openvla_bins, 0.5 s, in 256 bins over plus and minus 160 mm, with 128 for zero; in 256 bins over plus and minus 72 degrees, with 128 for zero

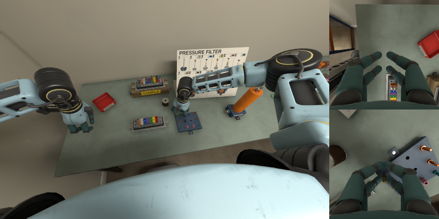R 90 18 663, 0 52 85, 87 42 -26, 0, tips 19 -7 130, 19 6 130, -19 10 131, -19 -11 131. L -320 62 447, -24 54 80, -16 -84 52, 9, tips 19 12 131, 19 -12 131, -19 -13 131, -19 12 131. Base. Head -11 58. Camera 615, 0 -52 -85

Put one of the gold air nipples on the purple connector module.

91 119 86 128 130 131 0 128 128 128 128 128 128 128 128 128 128 128 128 128 128 128 128 128 128 19 128 128 128 128 128 128 128 128 128 128 128 128 128 128 128 128 128
